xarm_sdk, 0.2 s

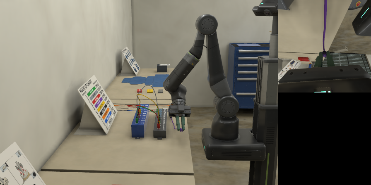R 301 126 896, -5 70 -71, -99 -15 -8, 13. Base. Camera 369 1689 1487, 9 -96 -25, -100 -8 -2
arm.set_servo_cartesian([301.3, 126.2, 896.1, -173.8, 44.2, -76.9])
arm.set_gripper_position(98)
base.move(0.0, 0.0, 0.0)

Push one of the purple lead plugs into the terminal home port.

arm.set_servo_cartesian([306.6, 171.8, 944.5, -168.6, 49.0, -72.1])
arm.set_gripper_position(0)
base.move(-0.1, -0.1, 0.0)
